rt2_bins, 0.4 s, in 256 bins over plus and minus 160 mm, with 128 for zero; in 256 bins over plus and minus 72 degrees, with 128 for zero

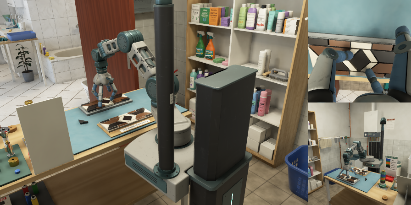R 674 -60 907, 0 0 -100, 73 69 0, 50, tips 0 -35 158, 111 0 148, 0 35 158, -111 0 148. Base. Camera -563 653 1510, 68 -60 -42, -67 -74 -3

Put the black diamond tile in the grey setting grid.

0 128 129 160 128 128 128 156 128 123 127 137 128 121 128 133 127 119 128 121 128 128 128
